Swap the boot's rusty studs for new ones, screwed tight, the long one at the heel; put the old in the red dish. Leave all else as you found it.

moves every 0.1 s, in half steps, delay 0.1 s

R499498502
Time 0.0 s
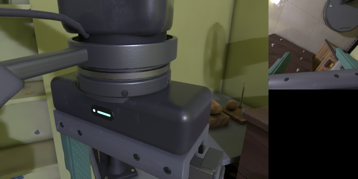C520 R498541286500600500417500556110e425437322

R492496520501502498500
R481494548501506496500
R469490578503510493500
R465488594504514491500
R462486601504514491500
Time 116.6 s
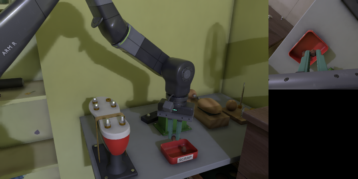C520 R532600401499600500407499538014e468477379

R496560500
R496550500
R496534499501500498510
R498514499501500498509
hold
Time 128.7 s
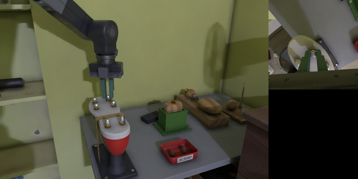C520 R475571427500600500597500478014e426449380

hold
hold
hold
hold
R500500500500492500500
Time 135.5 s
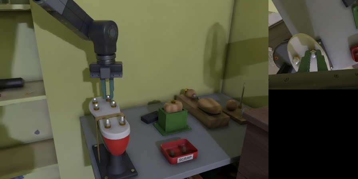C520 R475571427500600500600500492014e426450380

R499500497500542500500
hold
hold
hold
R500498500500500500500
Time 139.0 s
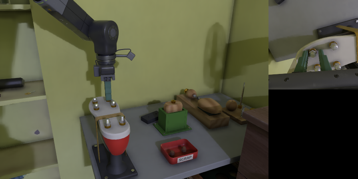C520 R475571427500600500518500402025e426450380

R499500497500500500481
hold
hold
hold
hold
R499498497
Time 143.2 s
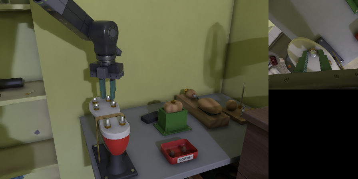C520 R475571427500600500596500472025e426450380

R499498497500392500500
R499498497500388500500
R499498497500388500500
R498498499500388500500
R498498499500388500500
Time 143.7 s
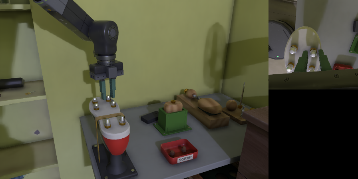C520 R475571427500600500576500566025e426450380

R500500500500388500500
R500500500500388500500
R499498497500388500500
R499498497500388500500
R499498497500388500500
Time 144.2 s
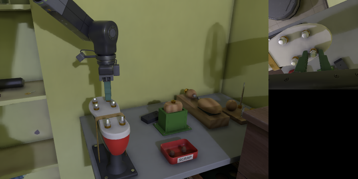C520 R475571427500600500482500598025e426450380

R498500499499390502500
R498498499499390502500
R499498497500388500500
R499498497502388501500
R498498499502388501500
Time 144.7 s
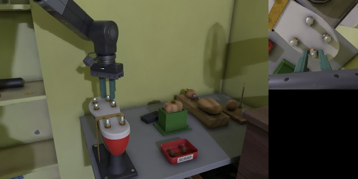C520 R475571427500600500406500535025e426450380

R500500500500388500500
R500500500501388498500
R498498499500388500500
R499498497500388500500
R499498497500388500500
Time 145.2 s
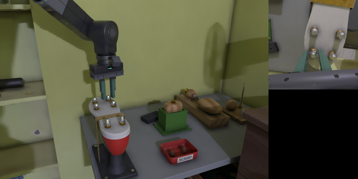C520 R475571427500600500423500437025e426450380

R499498497500388500500
R498498499500392500500
R498500499502406501500
R498500499502426501500
R501498498500458500500
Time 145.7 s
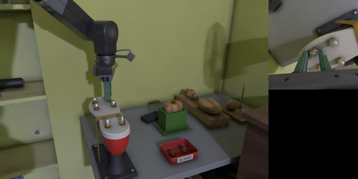C520 R475571427500600500506500400025e426450380

hold
R499498497500498500500
R498500499500500500481
hold
hold
R499498497
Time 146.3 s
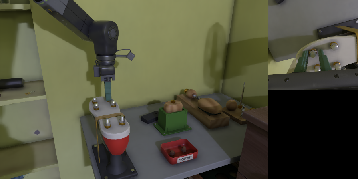C520 R475571427500600500518500402025e426450381

hold
hold
hold
hold
R499498497501546498500
R499498497501592498500
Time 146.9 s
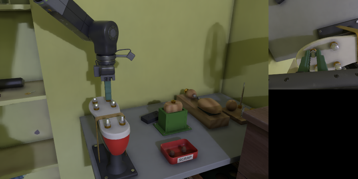C520 R475571428500600500515500401014e426450381

R499498497500610500500
R499498497500612500500
R499498497500612500500
R499498497500612500500
R499498497500612500500
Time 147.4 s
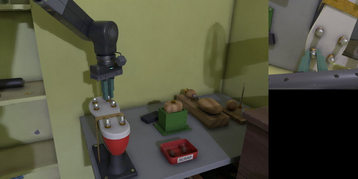C520 R475571427500600500424500435014e426450380

R499498497500612500500
R499498497500612500500
R499498497500612500500
R499498497500612500500
R499498497500612500500
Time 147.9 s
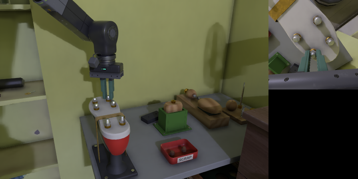C520 R475571427500600500406500533014e426450380

R499498497500612500500
R499498497500612500500
R499498497500612500500
R499498497500612500500
R499498497500612500500
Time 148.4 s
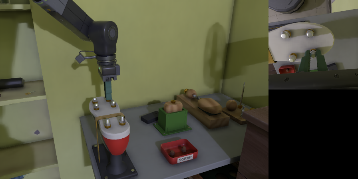C520 R475572427500600500481500598014e426450380

R499498497500612500500
R499498497500612500500
R499498497500612500500
R499498497500612500500
R499498497500612500500
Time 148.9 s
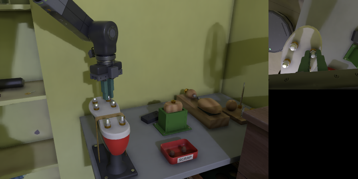C520 R475572428500600500575500566014e426450380

R499498497500612500500
R499498497500608500500
R499498497500594500500
R499498497500574500511
R499498497500542500500
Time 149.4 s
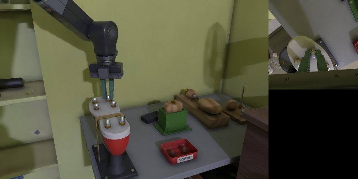C520 R475572428500600500598500478014e426450380

hold
R499498497500502500500
hold
hold
R499498497500492500500
R499498497500456500500
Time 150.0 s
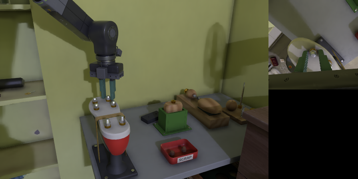C520 R475571427500600500594500466025e426450380

R498498499500416500500
R500500500500396500500
R500500500500392500500
R499498497500392500500
R499498497500392500500
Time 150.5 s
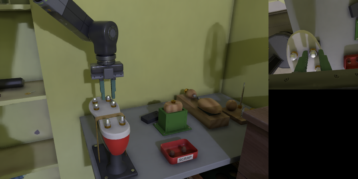C520 R475572427500600500593500537025e426450380

R498498499500392500500
R498500499499394502500
R498498499499394502500
R501498498502392501500
R501498498502392501500
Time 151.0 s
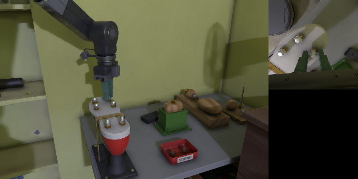C520 R475572427500600499520501598025e426450381

R499498497500392500500
R498500499500392500500
R498500499500392500500
R498498499500394500500
R498498499500394500500
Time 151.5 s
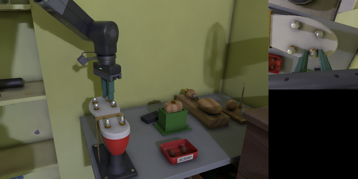C520 R475572427500600500428500570025e426450381

R499498497500392500500
R499498497500392500500
R499498497502392501500
R498500499502396501500
R500500500500416500500
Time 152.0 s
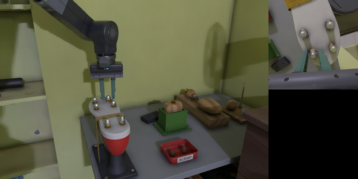C520 R475571427500600500403500477025e426450380

R500498500500438500500
R499498497501466498500
R499498497
hold
R498498499500500500481
